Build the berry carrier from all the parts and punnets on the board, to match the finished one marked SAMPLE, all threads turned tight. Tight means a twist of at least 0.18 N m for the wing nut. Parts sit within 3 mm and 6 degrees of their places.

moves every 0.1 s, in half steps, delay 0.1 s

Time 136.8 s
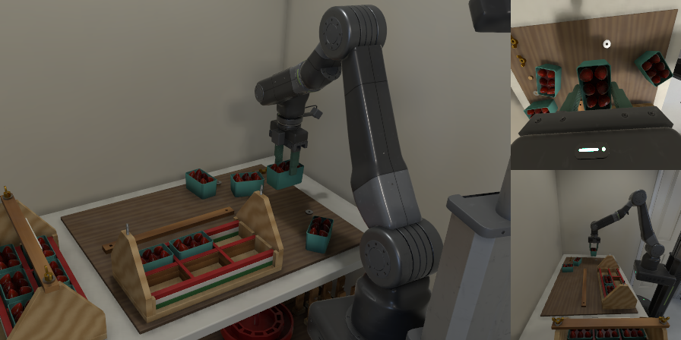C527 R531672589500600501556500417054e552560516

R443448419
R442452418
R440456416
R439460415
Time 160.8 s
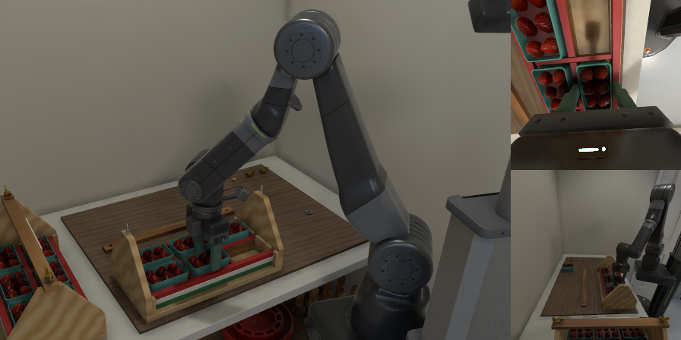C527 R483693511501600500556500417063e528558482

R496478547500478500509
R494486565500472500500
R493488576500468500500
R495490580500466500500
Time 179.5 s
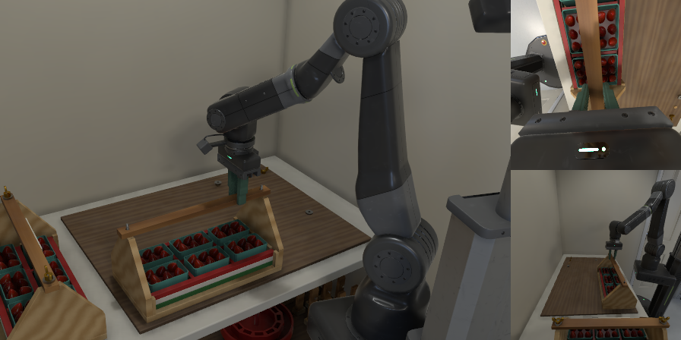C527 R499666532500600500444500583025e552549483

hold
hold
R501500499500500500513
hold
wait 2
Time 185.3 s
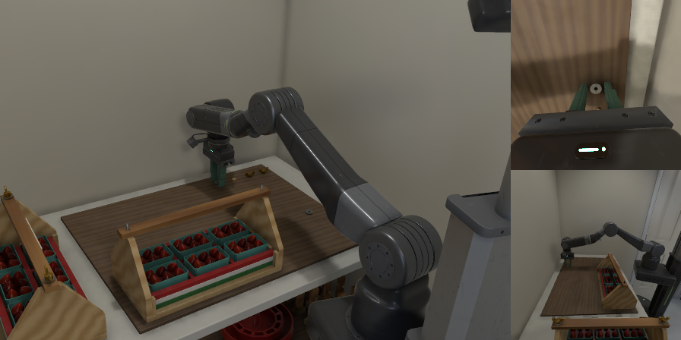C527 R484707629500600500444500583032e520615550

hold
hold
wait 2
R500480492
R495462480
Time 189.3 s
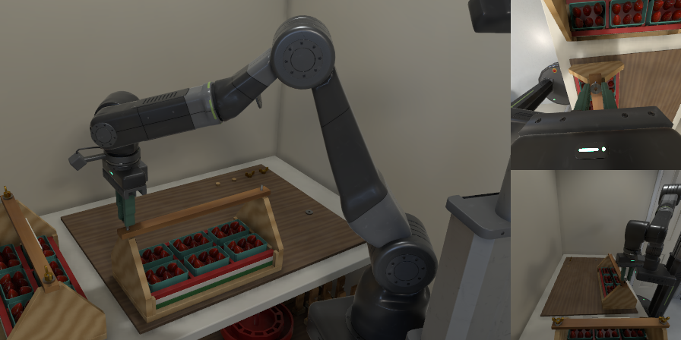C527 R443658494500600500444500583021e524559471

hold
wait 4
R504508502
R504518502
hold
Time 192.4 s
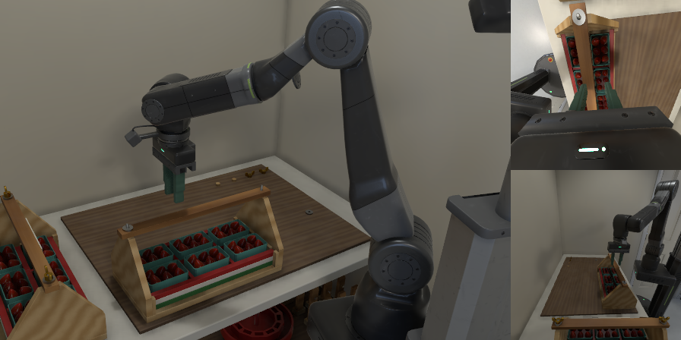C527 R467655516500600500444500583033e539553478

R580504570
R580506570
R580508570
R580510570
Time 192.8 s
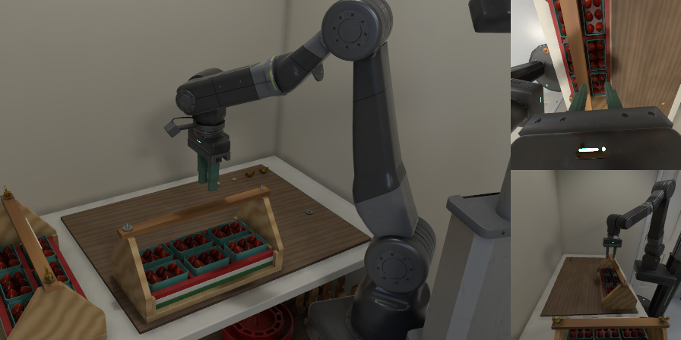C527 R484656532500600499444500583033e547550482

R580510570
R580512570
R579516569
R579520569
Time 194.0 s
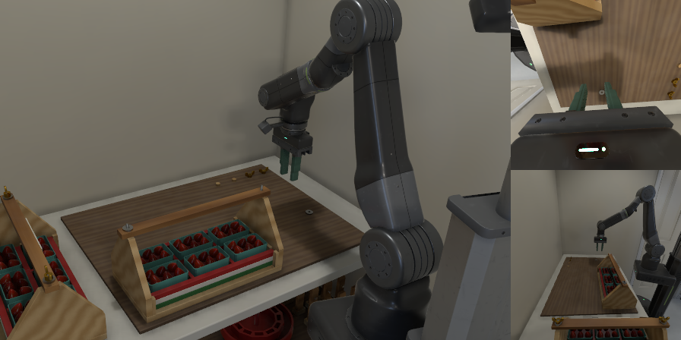C527 R535672578500600499444500583033e555555507

R564560556
R557570551
R546580542
R535584530
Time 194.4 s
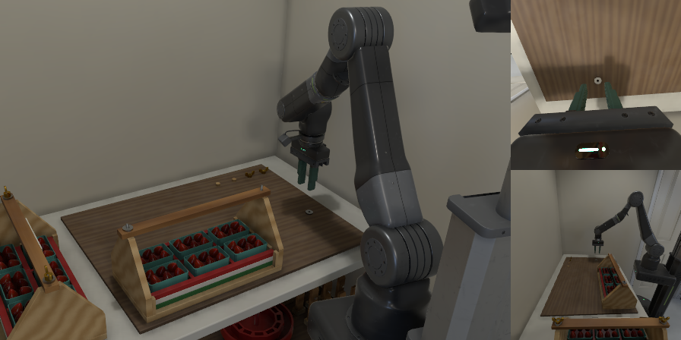C527 R549687590500600499444500583033e557562523

R520570517
R508550506
R503526500
hold
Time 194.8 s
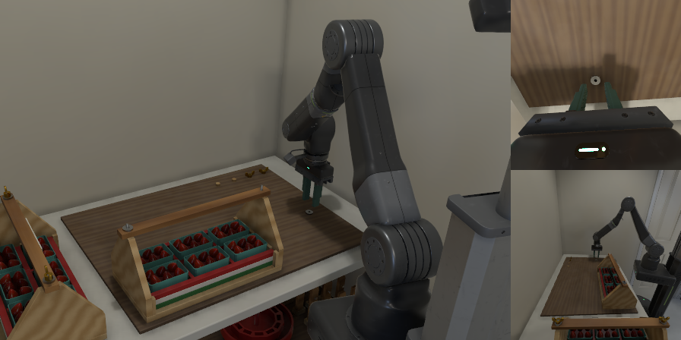C527 R552701594500600500444500583033e556571534

hold
hold
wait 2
R499498496
hold
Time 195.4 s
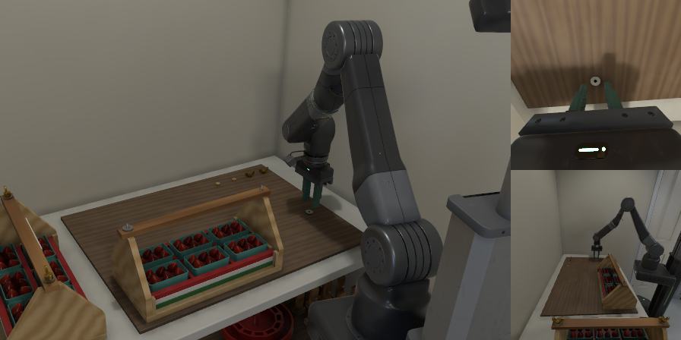C527 R552701594500600500444500583033e555571535

hold
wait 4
R499518499
R497534497
R500534497
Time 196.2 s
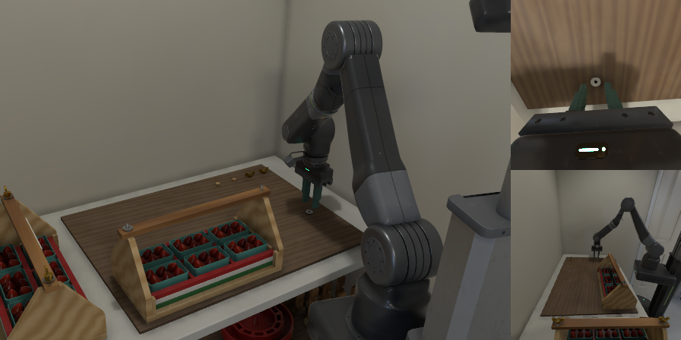C527 R552703594500600500444500583033e555572536

R500526497
R500514497
hold
R501500499
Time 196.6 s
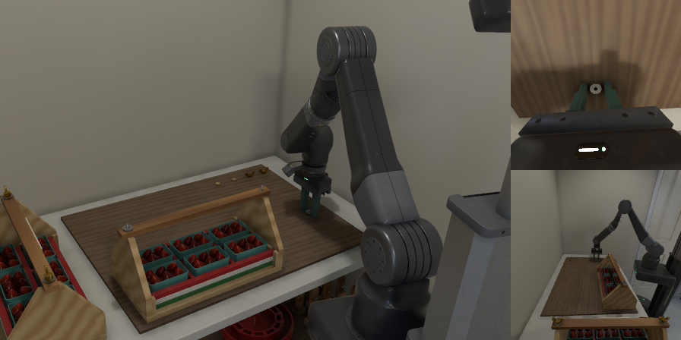C527 R552709593500600500444500583033e554575539

R501500499500500500479
hold
hold
hold
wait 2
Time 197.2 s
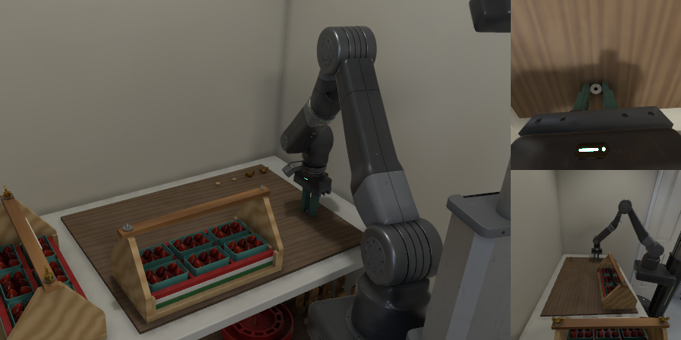C527 R552709593500600500444500583021e554575539

hold
hold
R499474496
R493448490
R481428474
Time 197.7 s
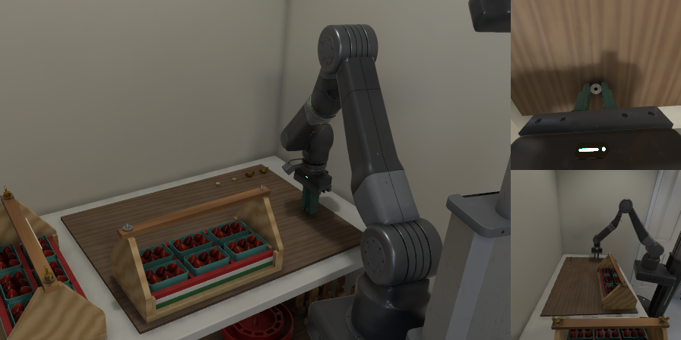C527 R552705593500600500444500583021e554574538

R470422457
R460422447
R458428441
R456430440
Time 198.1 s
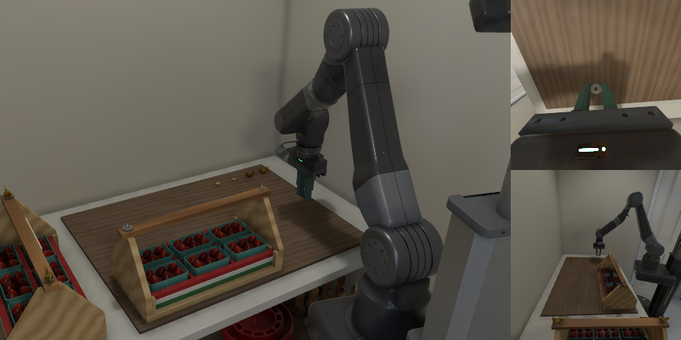C527 R544689583500600500444500583021e554563523

R455432438
R454436434
R454438434
R452440433
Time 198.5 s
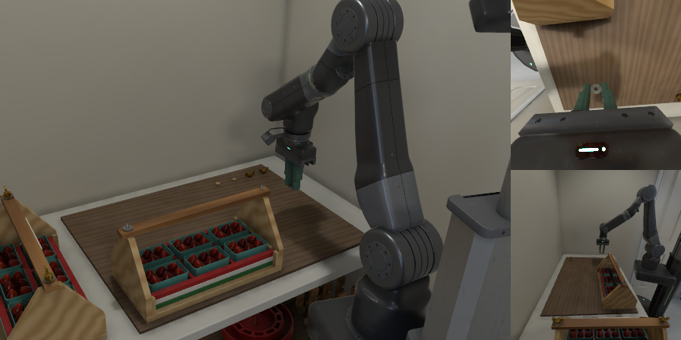C527 R534674569500600500444500583021e555554506

R450442432
R448444431
R450448430
R450456430
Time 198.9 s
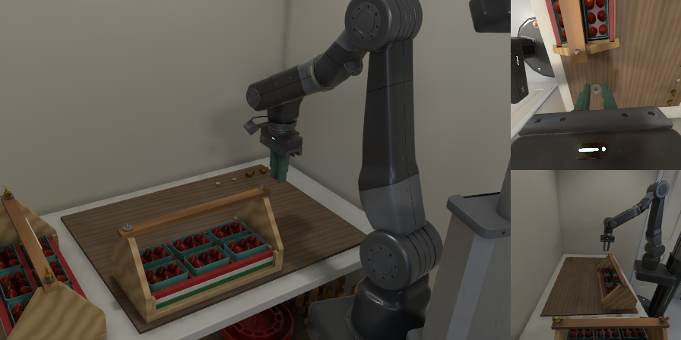C527 R523661554500600501444500583021e559549491

R452468435
R465492456
R481510476
R495512491
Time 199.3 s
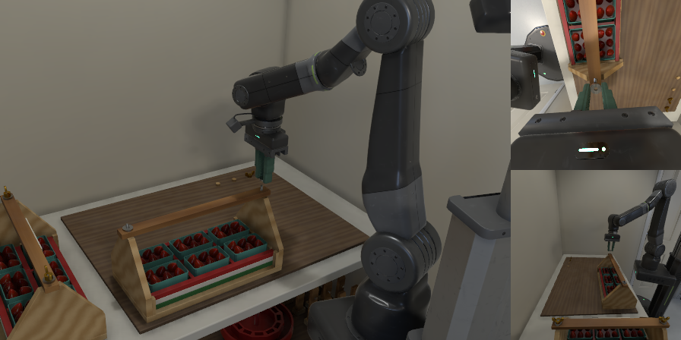C527 R514657543500600500444500583021e562547482

hold
R500500500
hold
hold
hold
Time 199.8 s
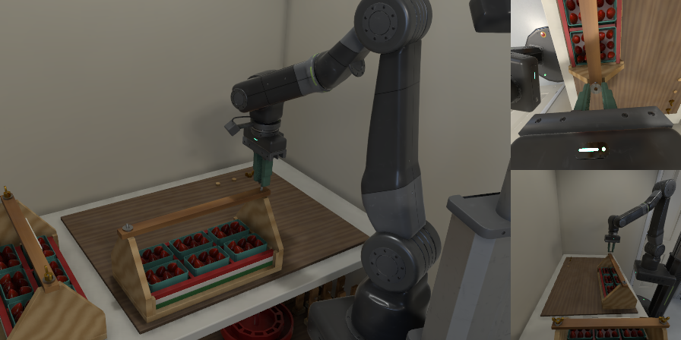C527 R514658542500600500444500583021e561547482

R503500500
hold
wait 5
R501508499
R501518499
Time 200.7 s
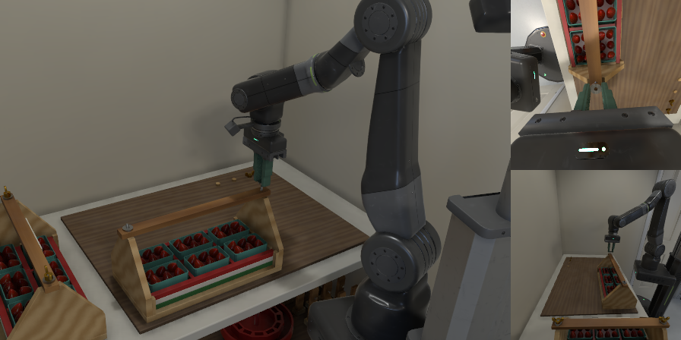C527 R514658542500600500444500583021e561547482

R500514500
hold
hold
R501508499
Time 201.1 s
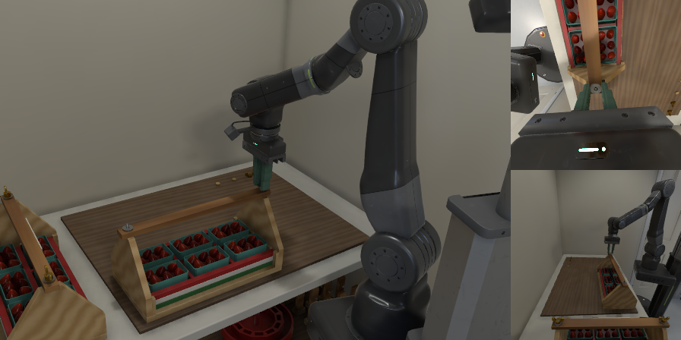C527 R514661542500600500444500583021e559547483

R501516499500500500510
R503512500
hold
hold
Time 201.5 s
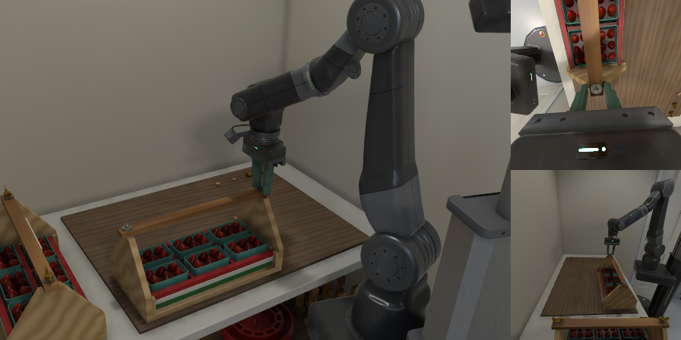C527 R514663542500600500444500583031e558548484

hold
hold
R500478500
R500458508
R500464527
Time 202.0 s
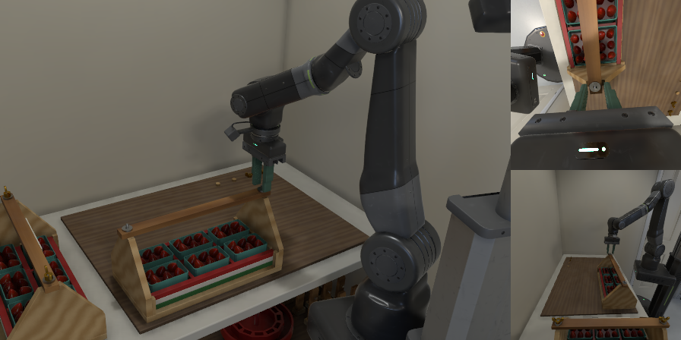C527 R514660543500600500444500583031e559547484

R499480550500500500494
R498498575
R498512593
R496520600
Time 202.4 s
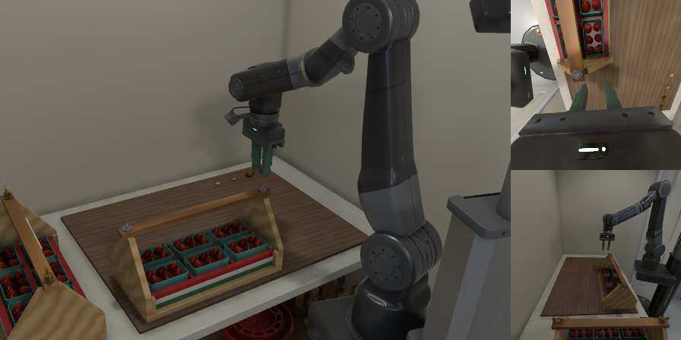C527 R513657555500600500444500583031e557549488

R498524599
R498528596501502501500
R498530596
R498532596
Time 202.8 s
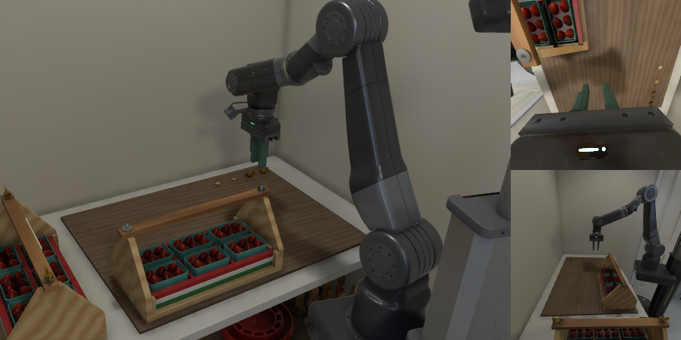C527 R512663578500600499444501583025e549556505

R497532595
R497534595
R498536593
R498538593
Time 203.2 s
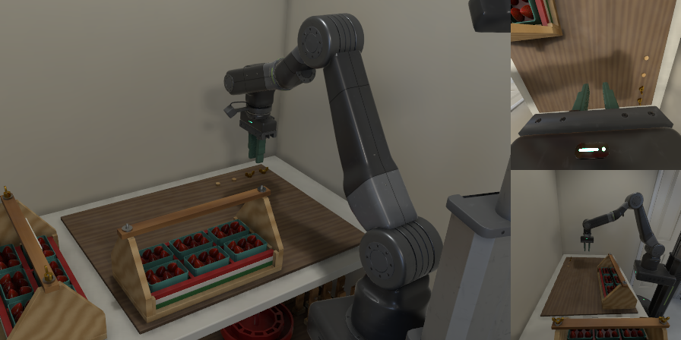C527 R511671599500600499444501583025e542566522

R497538592
R497540592503502500500
R498542591
R497544589
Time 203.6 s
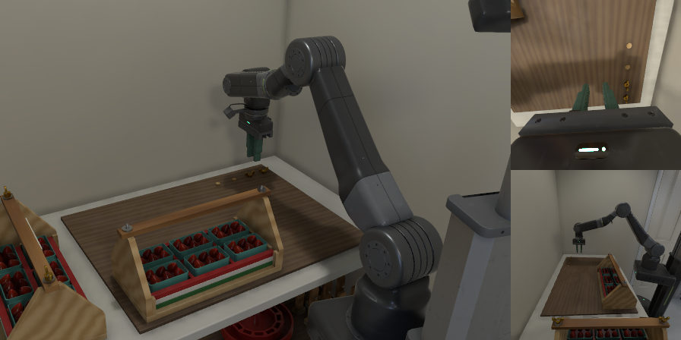C527 R510680620500600500445500584025e538581538

R497546589
R497548586
R498550578
R499544555
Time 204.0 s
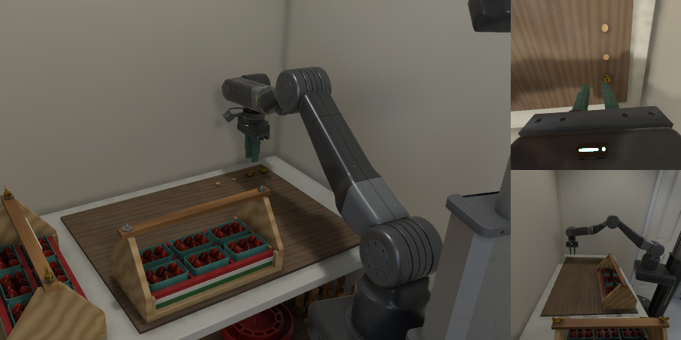C527 R510690640500600500445500584025e535603553

R500534533
R501518516
hold
hold
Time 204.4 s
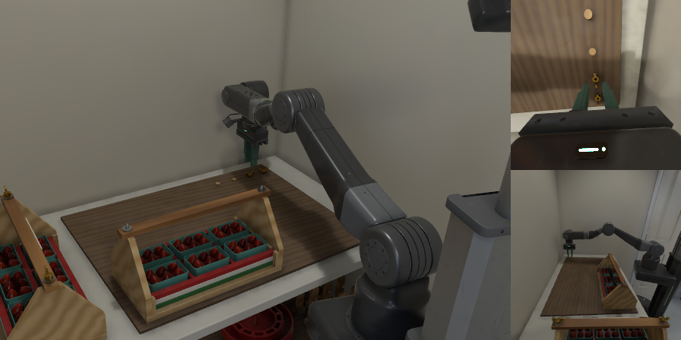C527 R509697647500600500445500584025e534617559

hold
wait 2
R500496497
hold
hold
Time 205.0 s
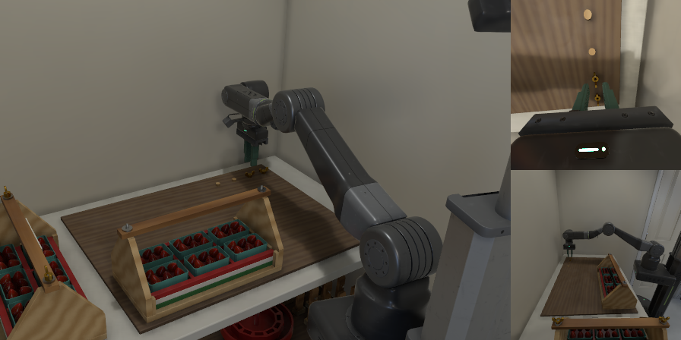C527 R509697647500600500445500584025e534617559

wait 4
R502518496
R502538496
R500542497
R500534497
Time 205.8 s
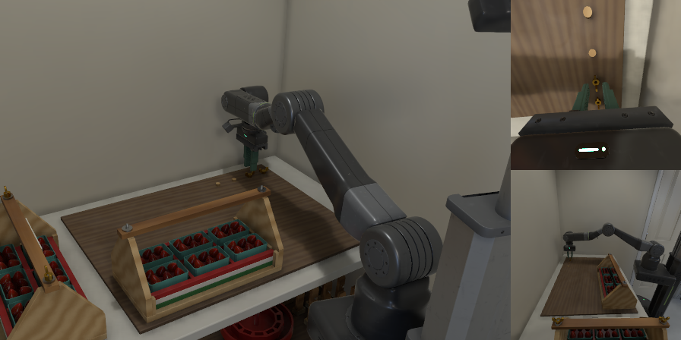C527 R509702646500600500445500584025e533619560

R500528497
R501522499500500500500
R501512499
hold
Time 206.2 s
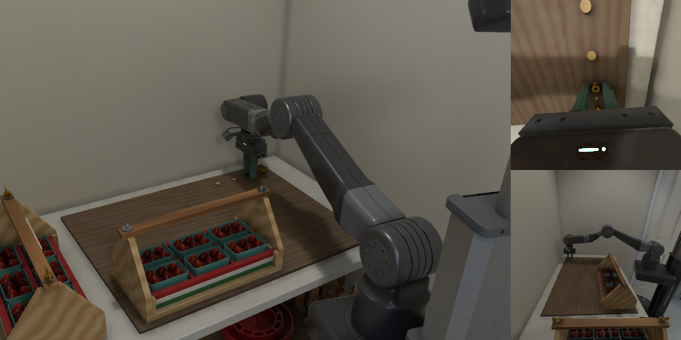C527 R509708646500600500445500584025e533622561

hold
R503498497500500500483
hold
hold
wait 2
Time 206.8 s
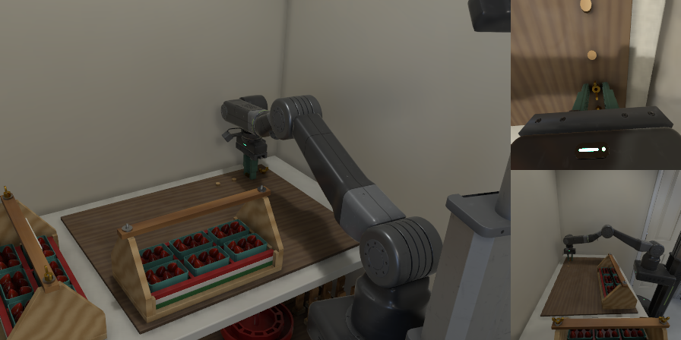C527 R509709646500600500445500584018e533622561

hold
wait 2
R500474497
R499454496
R491452478
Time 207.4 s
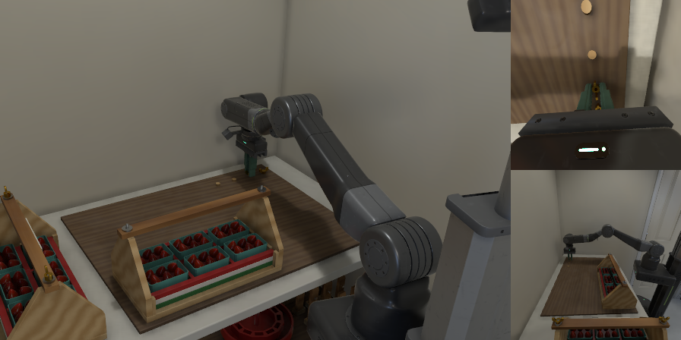C527 R509705646500600500445500584014e533621560

R482464457500502500500
R472464433500504500500
R466462418500504500500
R463462409500504500500
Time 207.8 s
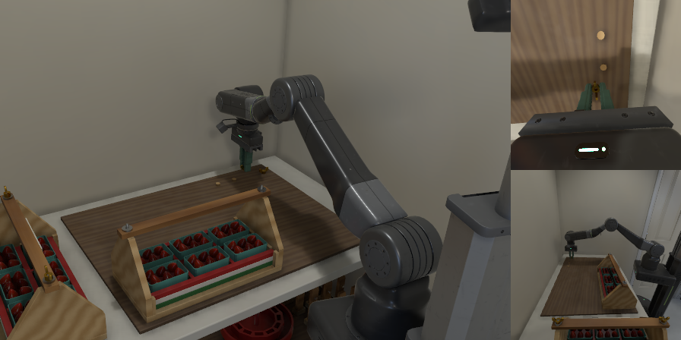C527 R504697635500600500447500585014e532608554

R462464408500504500500
R462464408499504501500
R462464408497504500500
R462466408499504499500
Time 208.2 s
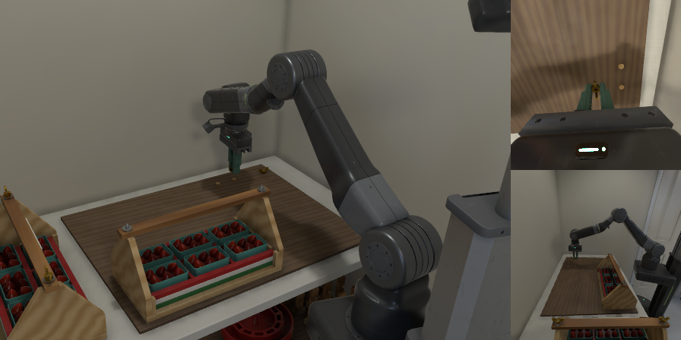C527 R496689615500600500449499586014e529590540

R462466408500504500500
R462466408499504501500
R462466408499506501500
R461468409
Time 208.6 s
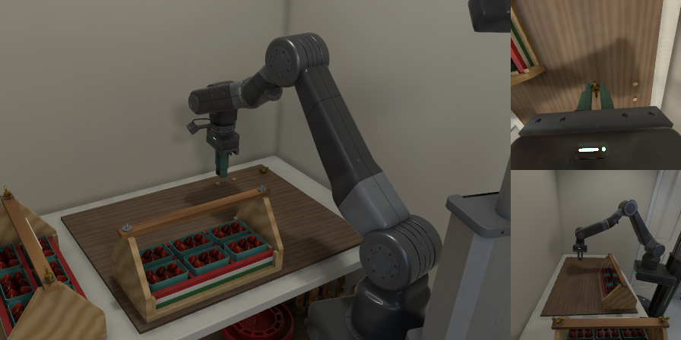C527 R487682595500600500452500588014e527578527

R462468408500504500500
R462468408499504499500
R462468408499504499500
R462470408499504501500
